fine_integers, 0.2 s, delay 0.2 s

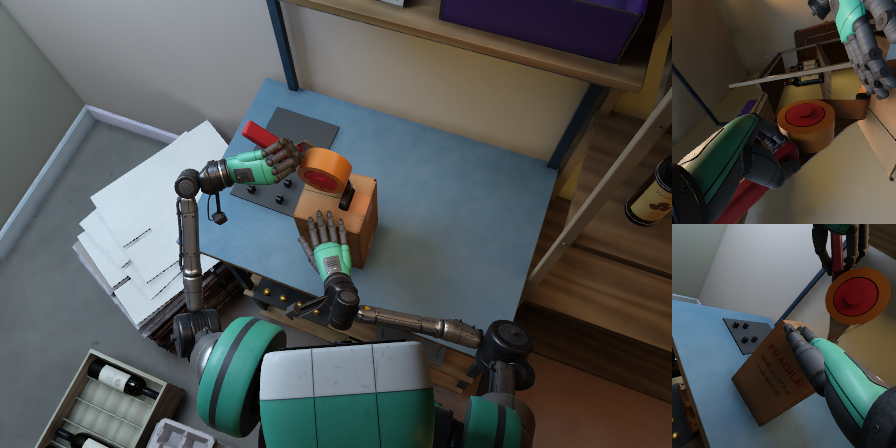R 338 199 213, 29 19 -94, 78 51 35, 30, tips 56 104 74, 27 143 97, 4 154 102, -18 147 96, -39 123 86. L 477 308 414, 88 -35 -31, 21 89 -41, 14, tips 23 -29 124, 21 -62 127, 5 -55 125, -12 -48 120, -27 -54 109. Base. Camera -35 -68 1448, 34 20 -92, 34 -94 -8
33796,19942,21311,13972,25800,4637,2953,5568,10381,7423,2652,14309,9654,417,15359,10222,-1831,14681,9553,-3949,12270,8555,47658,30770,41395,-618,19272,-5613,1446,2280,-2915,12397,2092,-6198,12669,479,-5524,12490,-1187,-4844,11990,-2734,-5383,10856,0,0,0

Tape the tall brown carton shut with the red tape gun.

33803,19948,20578,13967,25814,4575,2910,5570,10345,7451,2650,14266,9697,417,15340,10229,-1838,14686,9565,-3947,12272,8552,47724,33695,41667,-417,19427,-5105,0,784,-6166,10882,1902,-2967,11140,477,-5150,12299,-1187,-4744,11990,-2670,-5341,10843,-10,7,3
